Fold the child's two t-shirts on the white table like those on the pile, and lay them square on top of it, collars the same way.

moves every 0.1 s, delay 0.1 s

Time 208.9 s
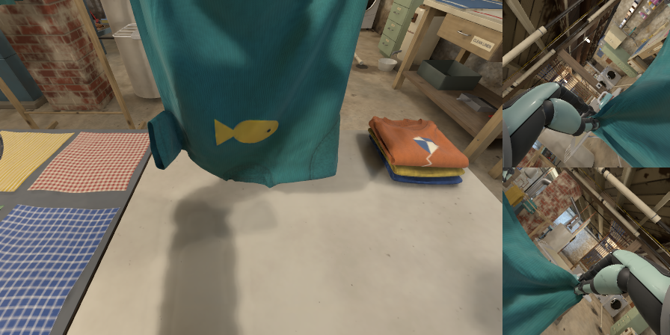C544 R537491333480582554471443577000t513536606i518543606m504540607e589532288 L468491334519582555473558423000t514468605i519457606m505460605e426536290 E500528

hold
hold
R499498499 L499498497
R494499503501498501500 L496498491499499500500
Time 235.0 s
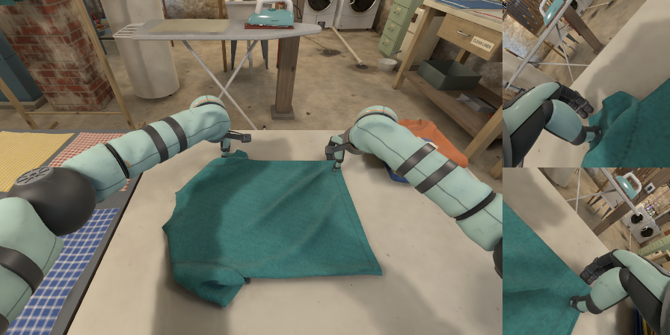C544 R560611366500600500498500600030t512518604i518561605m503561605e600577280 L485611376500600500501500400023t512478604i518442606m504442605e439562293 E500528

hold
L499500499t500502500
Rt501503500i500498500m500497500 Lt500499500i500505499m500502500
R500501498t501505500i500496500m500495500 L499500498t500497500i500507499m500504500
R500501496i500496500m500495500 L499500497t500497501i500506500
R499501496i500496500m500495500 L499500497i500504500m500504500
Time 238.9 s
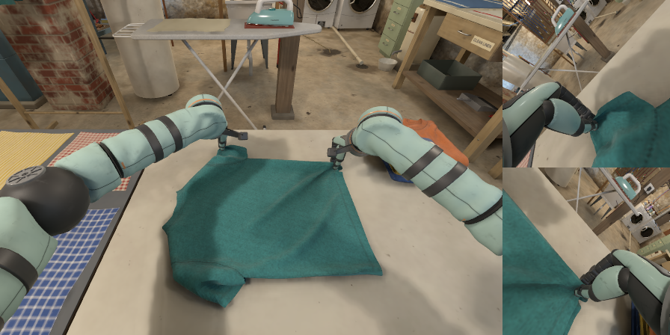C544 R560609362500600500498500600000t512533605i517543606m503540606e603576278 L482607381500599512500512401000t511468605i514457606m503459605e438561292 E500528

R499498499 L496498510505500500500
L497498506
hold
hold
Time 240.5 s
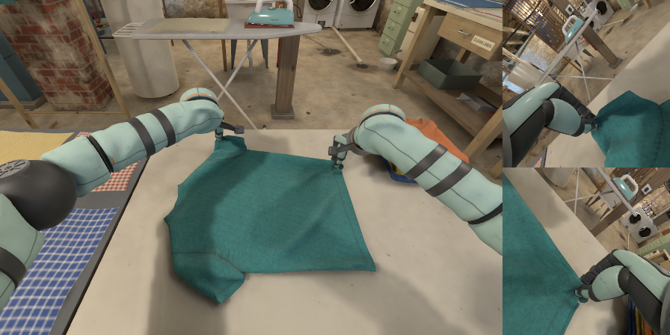C544 R560606360500600501499499600000t512533605i517543606m503540606e604576277 L481599381500598521501521402000t511468605i514457606m504459605e431557292 E500529

R499493494502499500500 L497479483503500500500
R500494493502500500500 L497480481504500500500
R500494493502500500500 L498482479504500500500
R500494493 L498484478503500500500
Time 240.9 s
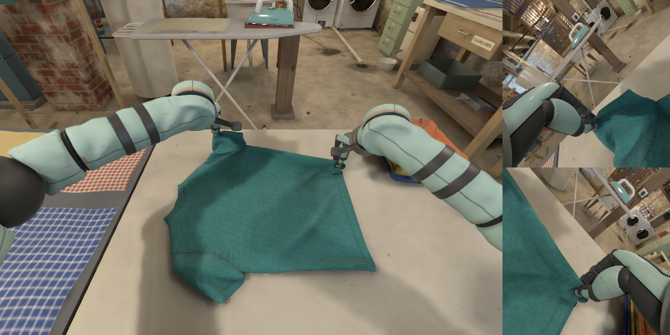C544 R560604358500600504499496600000t512533605i517543606m503540606e607576275 L480590374500597526501526403000t511468605i514457606m504459605e422555290 E500528

R500495492502500500500 L498486478503500500500
R499496492 L498488478503500500500
R499496492501500500500 L498490478503500500500e488495495
R499497493501500500500 L498492478503500500500
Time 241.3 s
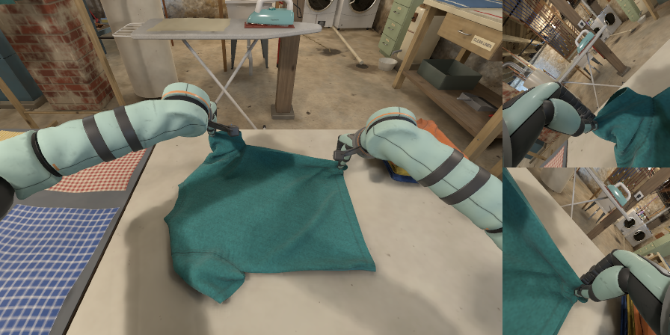C544 R560603355499600507499493600000t512533605i517543606m503540606e609576273 L479585365500595531501531405000t511468605i514457606m504459605e415553287 E500529

R499497493502500500500 L498494479502500500500
R499498493 L498496482502500500500
L499497489
hold
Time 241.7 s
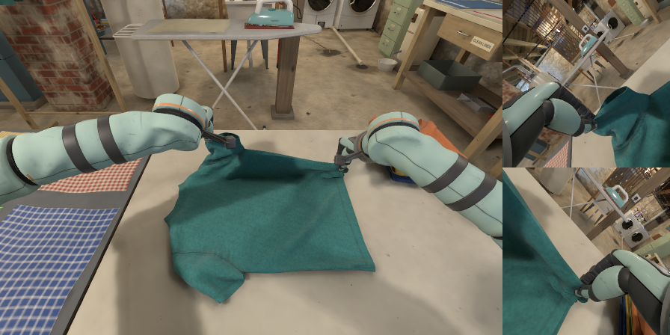C544 R560602353499600509499491600000t512533605i517543606m503540606e610576272 L479583357500594535501535406000t511468605i514457606m504459605e411553285 E500528

R500498499
hold
hold
hold
R500498497501500500500 L500499491501500500500
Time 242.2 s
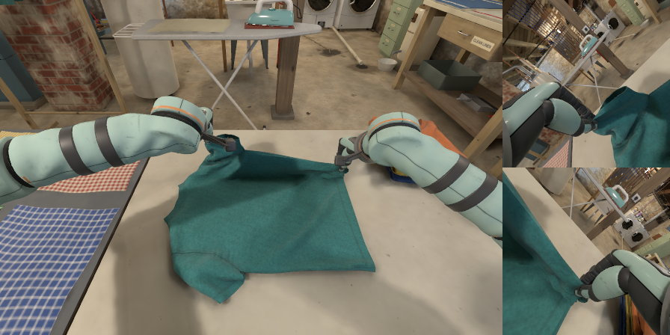C544 R560602353499600508499492600000t512533605i517543606m503540606e610576272 L479583357500594534501534406000t511468605i514457606m504459605e412553285 E500528

R500499495 L500500483502500500500
R500499493502500499500 L499502479503500500500
R500499493 L500504478503500500500
R499499493502500500500 L500505478503500500500
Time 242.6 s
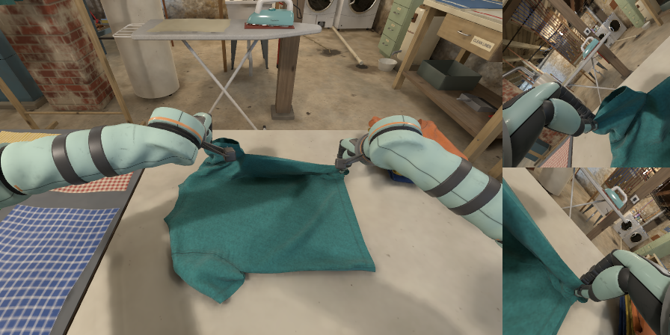C544 R560603351500599511499489599000t512533605i517543606m503540606e612577271 L479584350500593538500538407000t511468605i514457606m504459605e408555284 E500528

R499500493 L500506478504500500500
R500501492502500500500 L500509477504500500500e496507497
R500501492502500500500 L500512477504499500500
R499501493502500500500 L501514479504500500500
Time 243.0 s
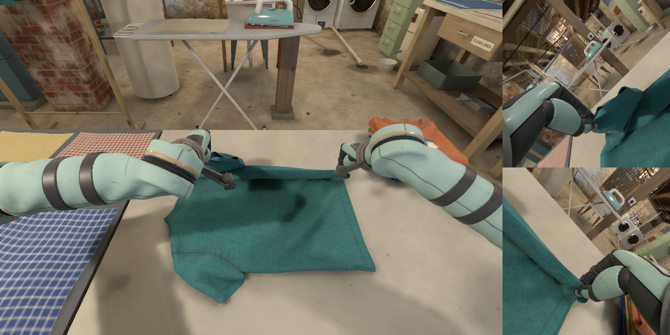C544 R560603349500599513499487599000t512533605i517543606m503540606e613578268 L479588341500590543501543410000t511468605i514457606m504459605e406558282 E500528

R499502493 L501516480504500500500
R499503493501500500500 L500517481504500500500
R500503495502500500500 L500516483504500500500
R500503495 L500517485504500500500
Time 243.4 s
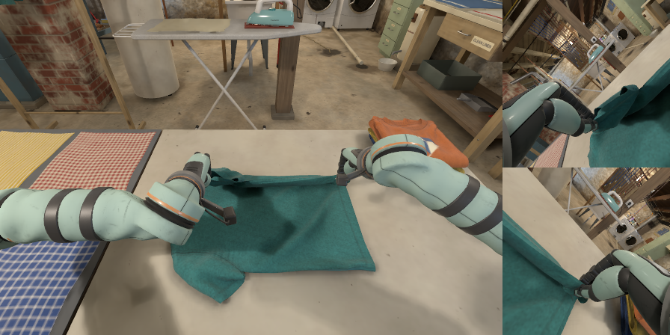C544 R560605346500599516499484599000t512533605i517543606m503540606e615579266 L479595333500587549501549413000t511468605i514457606m504459605e405566280 E500528

R500503496 L500517487504500500500e501513497
R500502496501500500500 L500516489503500500500
R499502497 L501514491503500500500
R499501498 L500508495
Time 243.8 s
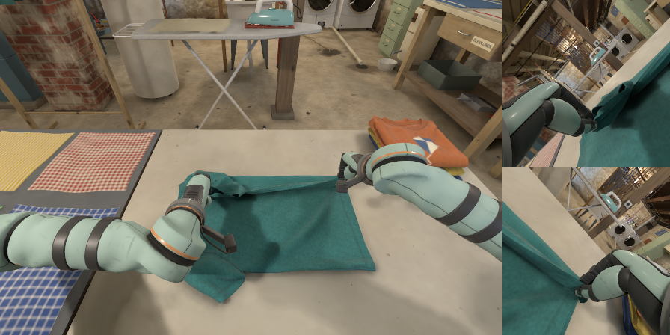C544 R560607345500599517499483598000t512533605i517543606m503540606e615580265 L480603328500584554501554416000t511468605i514457606m504459605e405572278 E500528

L499501498
hold
hold
hold
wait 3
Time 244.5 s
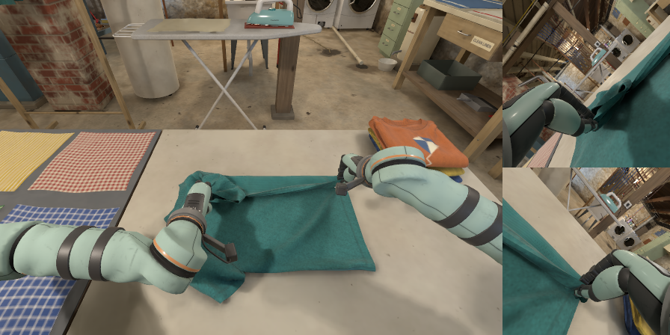C544 R560607345500599517499483599000t512533605i517543606m503540606e615581265 L480605327500584555501555416000t511468605i514457606m504459605e405572278 E500528

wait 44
L502496495
L503494491
L504495489
L504497488
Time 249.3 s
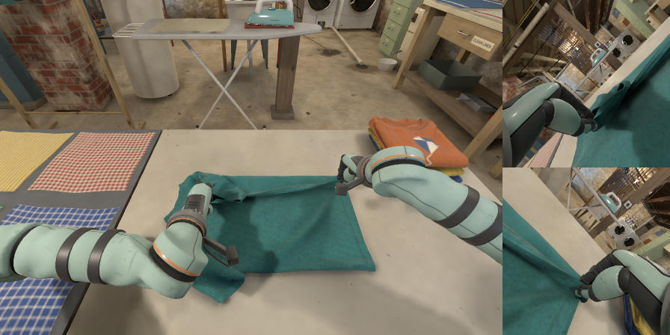C544 R560607345500599517499483598000t512533605i517543606m503540606e615581265 L481603325500584555501555416000t511468605i514457606m504459605e406574278 E500528

L504500488e505505501
L504502490
L502501493
hold
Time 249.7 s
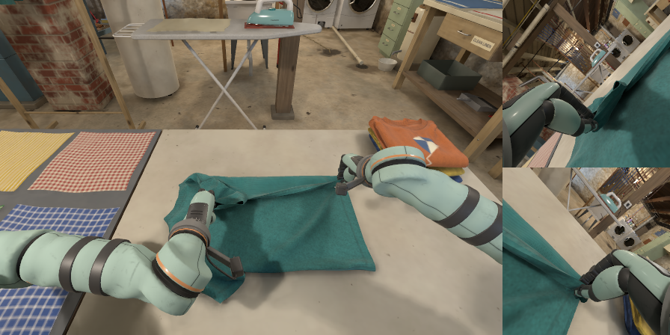C544 R560607345500599517499483599000t512533605i517543606m503540606e615581265 L482604321500584555501555416000t511468605i514457606m504459605e408576278 E500529

hold
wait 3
L501499499
hold
hold
